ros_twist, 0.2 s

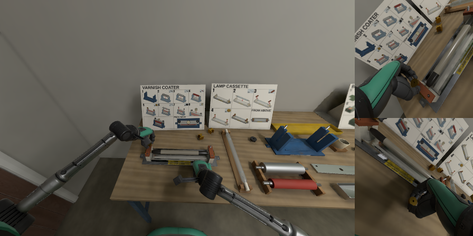R 349 -79 17, 1 1 -100, 100 0 1, 19, tips 15 29 124, 21 63 125, 4 64 125, -12 58 122, -28 60 109. L 480 164 84, 0 0 -100, -91 41 0, 19, tips 16 -30 124, 21 -64 126, 3 -64 126, -13 -57 122, -28 -59 109. Base. Camera 99 3 600, 76 2 -65, 3 -100 0

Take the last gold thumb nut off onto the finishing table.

right_twist: {linear: {x: 0.000, y: 0.000, z: 0.000}, angular: {x: 0.00, y: 0.00, z: 0.00}}
right_gripper: {position: 0.005}
right_thumb: {thumb_x: 0.000, thumb_y: 0.000, thumb_z: 0.000}
right_index: {index_x: 0.000, index_y: 0.000, index_z: 0.000}
right_middle: {middle_x: 0.000, middle_y: 0.000, middle_z: 0.000}
right_ring: {ring_x: 0.000, ring_y: 0.000, ring_z: 0.000}
right_little: {little_x: 0.000, little_y: 0.000, little_z: 0.000}
left_twist: {linear: {x: 0.002, y: 0.000, z: 0.001}, angular: {x: 0.00, y: 0.00, z: 0.52}}
left_gripper: {position: 0.004}
left_thumb: {thumb_x: 0.000, thumb_y: 0.000, thumb_z: 0.000}
left_index: {index_x: 0.000, index_y: 0.000, index_z: 0.000}
left_middle: {middle_x: 0.000, middle_y: 0.000, middle_z: 0.000}
left_ring: {ring_x: 0.000, ring_y: 0.000, ring_z: 0.000}
left_little: {little_x: 0.000, little_y: 0.000, little_z: 0.000}
cmd_vel: {linear: {x: 0.000, y: 0.000}, angular: {z: 0.00}}
